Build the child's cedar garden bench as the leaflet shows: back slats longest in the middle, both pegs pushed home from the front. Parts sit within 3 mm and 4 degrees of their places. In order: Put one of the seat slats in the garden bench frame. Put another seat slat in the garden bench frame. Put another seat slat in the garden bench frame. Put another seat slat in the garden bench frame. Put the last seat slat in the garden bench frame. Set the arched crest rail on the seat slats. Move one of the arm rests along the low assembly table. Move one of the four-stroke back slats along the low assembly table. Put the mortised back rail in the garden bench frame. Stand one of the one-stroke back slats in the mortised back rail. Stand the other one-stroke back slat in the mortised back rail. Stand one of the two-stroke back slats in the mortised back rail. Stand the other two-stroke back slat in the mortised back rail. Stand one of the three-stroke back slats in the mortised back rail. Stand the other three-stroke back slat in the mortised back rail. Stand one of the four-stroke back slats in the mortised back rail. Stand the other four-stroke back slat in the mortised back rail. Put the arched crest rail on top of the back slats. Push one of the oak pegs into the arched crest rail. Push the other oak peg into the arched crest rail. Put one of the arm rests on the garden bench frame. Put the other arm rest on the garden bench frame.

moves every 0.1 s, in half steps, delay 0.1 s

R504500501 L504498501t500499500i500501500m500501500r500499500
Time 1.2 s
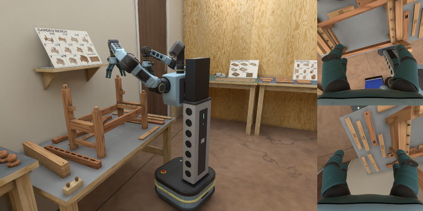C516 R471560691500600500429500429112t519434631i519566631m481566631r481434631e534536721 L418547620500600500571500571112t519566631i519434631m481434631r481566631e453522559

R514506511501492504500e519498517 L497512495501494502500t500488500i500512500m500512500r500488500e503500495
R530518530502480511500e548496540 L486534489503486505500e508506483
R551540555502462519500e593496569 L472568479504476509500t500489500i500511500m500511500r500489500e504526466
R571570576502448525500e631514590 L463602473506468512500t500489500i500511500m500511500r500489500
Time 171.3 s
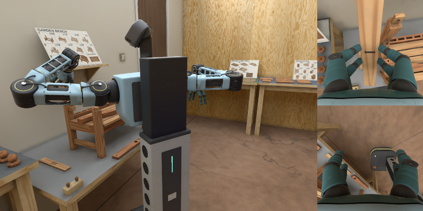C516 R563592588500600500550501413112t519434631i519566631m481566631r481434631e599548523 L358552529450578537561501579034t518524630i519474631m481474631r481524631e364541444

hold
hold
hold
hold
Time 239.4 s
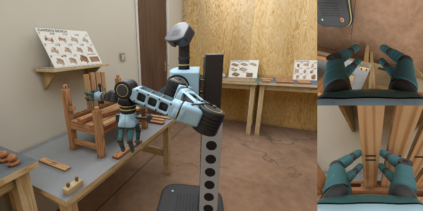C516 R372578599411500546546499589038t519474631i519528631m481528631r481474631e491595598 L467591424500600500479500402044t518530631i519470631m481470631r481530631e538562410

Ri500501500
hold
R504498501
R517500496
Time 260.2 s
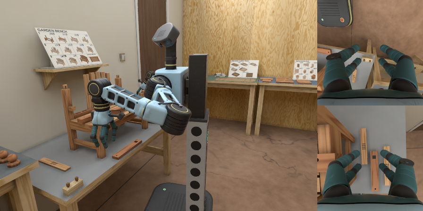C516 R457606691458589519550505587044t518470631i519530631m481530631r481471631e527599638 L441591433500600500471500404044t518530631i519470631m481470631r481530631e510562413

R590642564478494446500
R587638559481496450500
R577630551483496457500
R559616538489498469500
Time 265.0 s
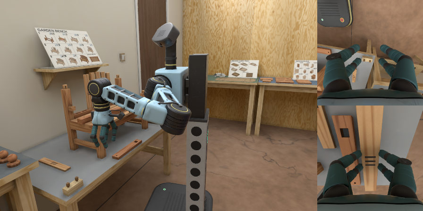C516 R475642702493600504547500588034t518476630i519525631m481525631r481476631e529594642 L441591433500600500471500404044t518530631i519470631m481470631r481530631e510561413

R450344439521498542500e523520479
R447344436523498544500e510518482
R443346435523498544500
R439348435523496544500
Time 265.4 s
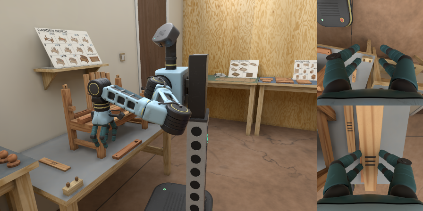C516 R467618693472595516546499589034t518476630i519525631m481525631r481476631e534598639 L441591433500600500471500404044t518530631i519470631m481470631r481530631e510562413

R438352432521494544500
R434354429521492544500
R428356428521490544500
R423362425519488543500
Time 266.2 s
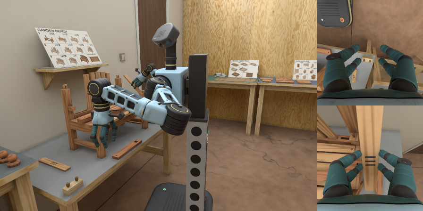C516 R444574672434568530539497592034t518476630i519525631m481525631r481476631e523598638 L441591433500600500471500404044t518530631i519470631m481470631r481530631e510562413

R402450366511490533500
R402466358509492531500
R403480352507494530500
R406488349508496528500
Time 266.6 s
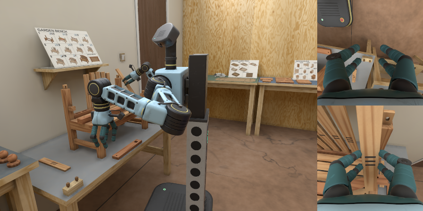C516 R431565656423556531536497593033t518476630i519525631m481525631r481476631e515598637 L441591433500600500471500404044t518530631i519470631m481470631r481530631e510562413

R408496347508498528500
R408502347506500526500e435514446
R409506345506500526500t501519493e434512438
R409508345506500526500e432510431
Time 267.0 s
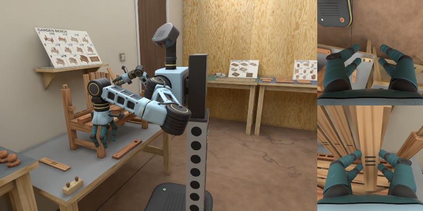C516 R414564630415542533536498593033t518476630i519525631m481525631r481476631e504601630 L441591433500600500471500404044t518530631i519470631m481470631r481530631e510562413

R409510345506500526500e432508423
R409510345506500526500e431504416
R406508347508502527500e433498410
R403506352510504529500e433490407
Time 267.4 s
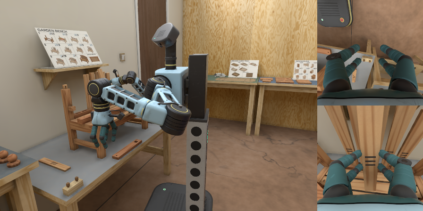C516 R399565608411530536537500593033t519476630i519525631m481525631r481476631e494602619 L441591433500600500471500404044t518530631i519470631m481470631r481530631e510562413

R395500369513510532500e431478408
R389496394516514537500e431466416
R389500437517514533500
R396510478515512526500
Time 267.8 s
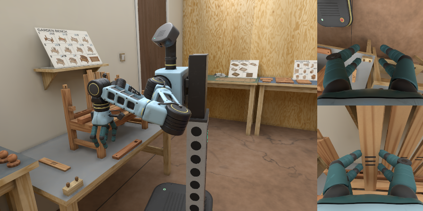C516 R383566588410514542543501591033t519476630i519525631m481525631r481476631e483599605 L441591433500600500471500404044t518530631i519470631m481470631r481530631e510562413

R414518509510506517500
R433522522
R459516519
R479510512
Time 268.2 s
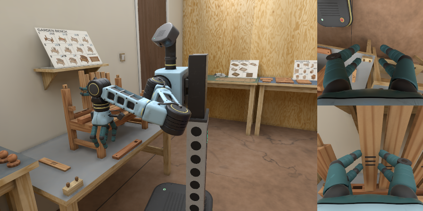C516 R368567586412501548548500588033t519476630i519525631m481525631r481476631e476594599 L441591433500600500471500404044t518530631i519470631m481470631r481530631e510562413

hold
hold
Rt500518494i500468485r500530486
hold
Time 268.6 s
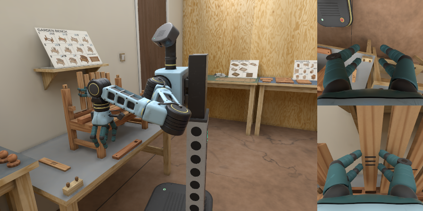C516 R365569587412500547547500588033t519476630i519525631m481525631r481476631e475593599 L441591433500600500471500404044t518530631i519470631m481470631r481530631e510562413

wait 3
R503496503
hold
hold
R504498501
hold
hold
R504502501
R504506501500502500500
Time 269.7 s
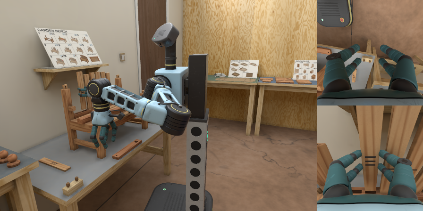C516 R365569587412500547547500588033t519476630i519525631m481525631r481476630e476593599 L441591433500600500471500404044t518530631i519470631m481470631r481530631e510562413

R504510501
R504512501
R504514501
R504514501
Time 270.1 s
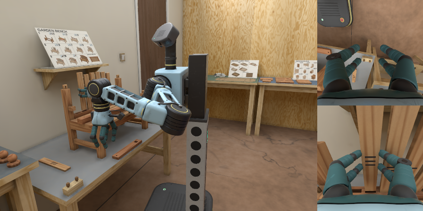C516 R365570587412500548548500588033t519476630i519525631m481525631r481476630e476594599 L441591433500600500471500404044t518530631i519470631m481470631r481530631e510562413

R503514503
R503514503
R504514501
R502514500
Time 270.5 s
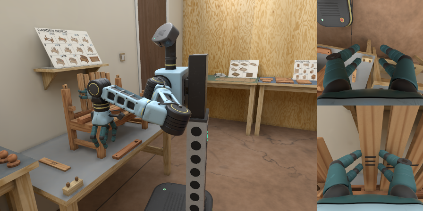C516 R365572587412500548548500588033t519476630i519525631m481525631r481475630e477595599 L441591433500600500471500404044t518530631i519470631m481470631r481530631e510562413

R502514500
R502514500e501500504
R504514501
R503514503
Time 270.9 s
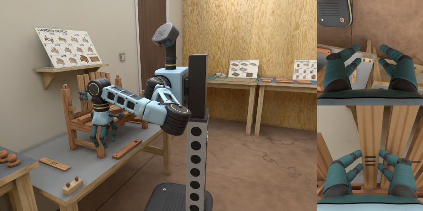C516 R365575587412500548548500588033t519476630i519525631m481525631r481475630e477595599 L441591433500600500471500404044t518530631i519470631m481470631r481530631e510562413

R503514503
R501516502
R502512500
hold
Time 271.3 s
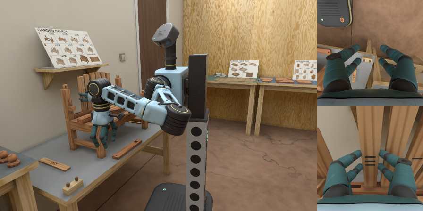C516 R365577587412500548548500588033t519476630i519525631m481525631r481475630e478595600 L441591433500600500471500404044t518530631i519470631m481470631r481530631e510562413

R504502501t499518495i501468486m501469486r501531486
hold
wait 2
Rt500509498i501483495m501483495r501516495
Rt501500500i500501500m500499500r500499500
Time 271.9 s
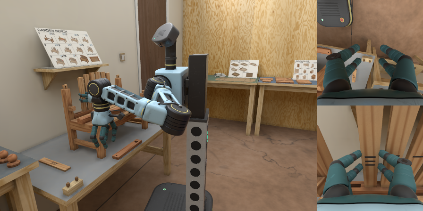C516 R366578587412500548548500588034t518475631i519525631m481525631r481475631e478596599 L441591433500600500471500404044t518530631i519470631m481470631r481530631e510562413

Rt500498500i500502500m500502500r500498500
Rt500497500i500503500m500504500r500497500
Ri500502500
hold
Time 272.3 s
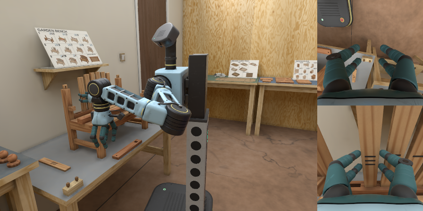C516 R366578587412500548548500588040t518472631i519528631m481528631r481472631e478596599 L441591433500600500471500404044t518530631i519470631m481470631r481530631e510562413

hold
hold
R513498497
R532498487
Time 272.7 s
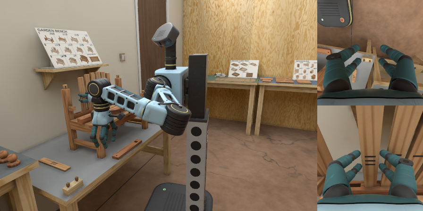C516 R366578587412500548548500588041t518471631i519529631m481529631r481471631e478596599 L441591433500600500471500404044t518530631i519470631m481470631r481530631e510562413

R552500477498500500500
R572500472499498498500t500499500i500501500r500499500e534530506
R584508493496496491500e547536525
R591520533494490482500e565538556
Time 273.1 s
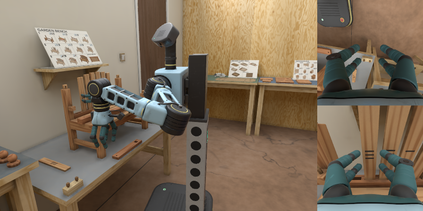C516 R373578584412501547547500588042t518471631i519529631m481530631r481471631e481599600 L441591433500600500471500404044t518530631i519470631m481470631r481530631e510562413

R592526581490486473500e579536584
R590526615484482463500t500499500e587522604
R598516627479482458500e583508610
R611502624476484453500e580494605
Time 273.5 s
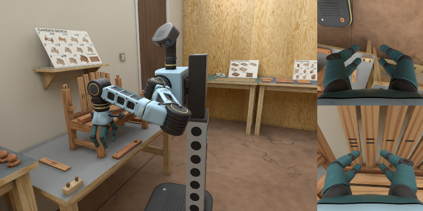C516 R387583595410517540541499591043t518470631i519530631m481530631r481471631e492605610 L441591433500600500471500404044t518530631i519470631m481470631r481530631e510562413

R628488612474486451500e572486595
R639478600473488449500e565478583
R640474588474490451500e556476570
R634472576476492453500
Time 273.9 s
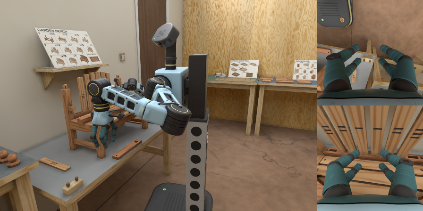C516 R406582612415544529534503594043t518470631i519530631m481530631r481471631e505603626 L441591433500600500471500404044t518530631i519470631m481470631r481530631e510562413

R620474565479494458500
R605476553481496465500
R579482541486496472500
R550488524
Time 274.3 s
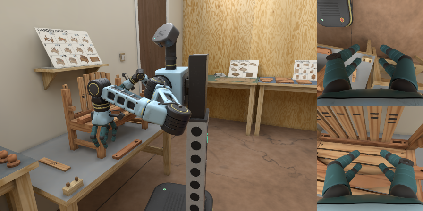C516 R424579622425563520531507595043t518470631i519530631m481530631r481471631e511600633 L441591433500600500471500404044t518530631i519470631m481470631r481530631e510562413

hold
hold
hold
hold
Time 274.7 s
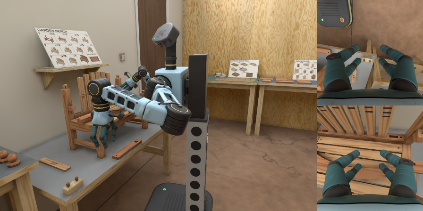C516 R428578624429568517531508595043t518470631i519530631m481530631r481471631e512600635 L441591433500600500471500404044t518530631i519470631m481470631r481530631e510562413

hold
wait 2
B500498501
B500491502
B500480504
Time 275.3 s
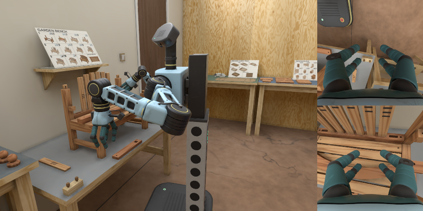C516 R428578624429568518531508595043t518470631i519530631m481530631r481471631e511599635 L441591433500600500471500404044t518530631i519470631m481470631r481530631e510562413

B499469505
B499459507
B499451509
B499443511
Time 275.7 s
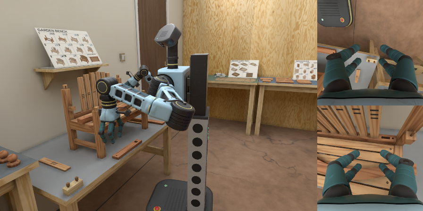C516 R431578635429568516529508595043t518470631i519530631m481530631r481471631e514599645 L447591445500600500473500404044t518530631i519470631m481470631r481530631e515562424

B499437512
B499432512
B499429513
B499428513
